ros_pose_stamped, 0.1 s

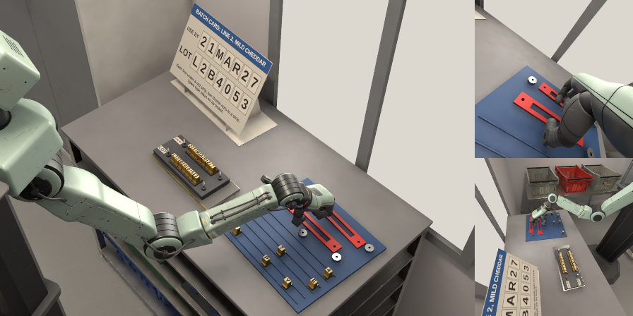R 560 -480 822, 0 0 -100, 88 -47 0, 23, tips 22 27 129, 23 86 131, 8 52 89, -13 49 80. Camera -517 -743 2249, 62 28 -73, 42 -91 0
pose: {position: {x: 0.5602, y: -0.4802, z: 0.8224}, orientation: {x: -0.858, y: -0.514, z: 0.000, w: 0.001}}
gripper: {position: 0.0235}
thumb: {thumb_x: 0.0219, thumb_y: 0.0267, thumb_z: 0.1286}
index: {index_x: 0.0226, index_y: 0.0861, index_z: 0.1306}
middle: {middle_x: 0.0083, middle_y: 0.0524, middle_z: 0.0892}
ring: {ring_x: -0.0134, ring_y: 0.0487, ring_z: 0.0802}

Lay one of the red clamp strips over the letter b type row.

pose: {position: {x: 0.5603, y: -0.4804, z: 0.8062}, orientation: {x: -0.858, y: -0.514, z: 0.000, w: 0.002}}
gripper: {position: 0.0237}
thumb: {thumb_x: 0.0219, thumb_y: 0.0266, thumb_z: 0.1286}
index: {index_x: 0.0226, index_y: 0.0863, index_z: 0.1307}
middle: {middle_x: 0.0081, middle_y: 0.0520, middle_z: 0.0889}
ring: {ring_x: -0.0134, ring_y: 0.0487, ring_z: 0.0800}
